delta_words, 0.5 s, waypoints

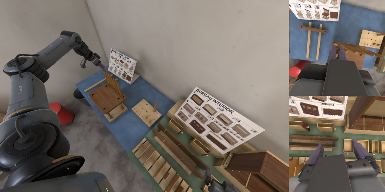R 352 611 -75, 45 80 39, 81 -18 -56, 94. L -348 565 657, 27 93 26, 70 0 -72, 11. Base. Head 46 57. Camera 996, 0 84 54, 100 0 0

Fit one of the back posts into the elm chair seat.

R right 0 L right 1 down 9 away 1 tipaway 0 close 11 B500500500 E500500
